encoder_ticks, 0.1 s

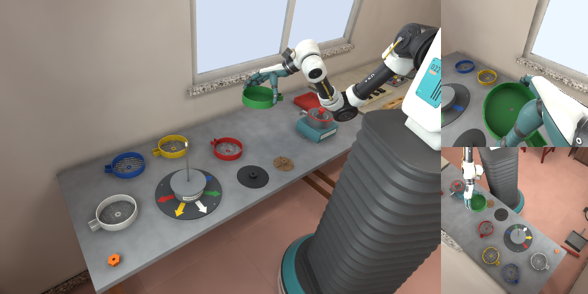R joints 9 22 133 2 -102 68, 440 -325 288, 35 25 -90, 59 -81 0, 96, tips 16 -23 117, 21 119 115, 4 116 121, -12 113 118, -28 109 99. Torso joints 435. Base. Camera 738 582 790, -13 -77 -63, -99 14 3
2152,2302,3560,2074,887,2825,96,16,-23,117,21,119,115,4,116,121,-12,113,118,-28,109,99,435,0,0,2048

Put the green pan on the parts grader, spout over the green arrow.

2153,2305,3557,2079,886,2823,96,14,-14,120,21,114,117,5,106,123,-12,109,120,-28,110,98,435,0,0,2048
